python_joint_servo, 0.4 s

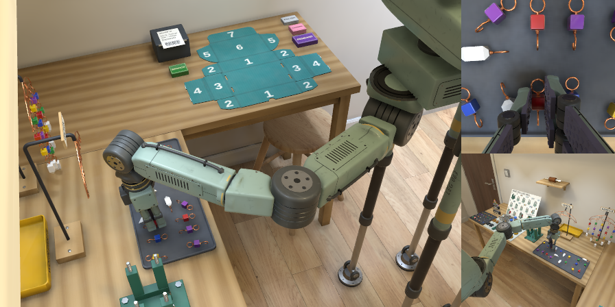R joints -34 95 88 76 -98 -98 -42, 808 -45 38, -10 0 -99, 0 100 0, 13. Torso joints 591. Base. Camera 813 715 983, -19 -68 -71, -95 30 -4
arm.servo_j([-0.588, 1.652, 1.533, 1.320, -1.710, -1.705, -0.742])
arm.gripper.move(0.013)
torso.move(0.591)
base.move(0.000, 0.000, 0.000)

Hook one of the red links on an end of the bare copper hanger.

arm.servo_j([-0.743, 1.729, 1.470, 1.578, -1.589, -1.539, -0.854])
arm.gripper.move(0.009)
